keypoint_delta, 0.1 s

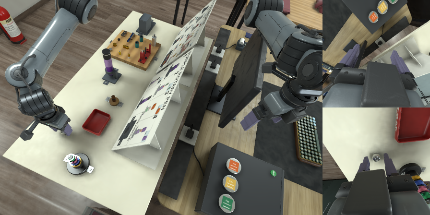R -314 697 284, 0 100 1, 95 0 -30, 44. L 336 429 228, 0 100 0, -96 0 -28, 94. Base. Camera 1610, 10 86 51, 99 -11 0

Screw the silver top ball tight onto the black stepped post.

R500512500500501500500501500 L500500500 B500500500
